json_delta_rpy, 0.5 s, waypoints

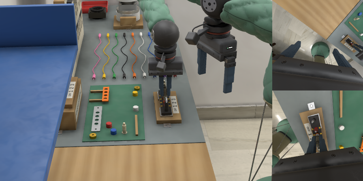R 608 -91 70, 0 0 -100, 92 -39 0, 11. L 630 225 265, 0 0 -100, 0 -100 0, 110. Camera 1232 1108 790, -35 -81 -47, -91 41 -2

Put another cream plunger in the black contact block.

{"right": {"position": {"x": 0.0, "y": 0.0, "z": 0.6}, "rotation": {"roll": 0.2, "pitch": -0.2, "yaw": 0.2}, "grip": 0.24}, "left": {"position": {"x": -0.1, "y": 0.2, "z": 0.0}, "rotation": {"roll": 0.0, "pitch": -0.1, "yaw": 0.0}}}
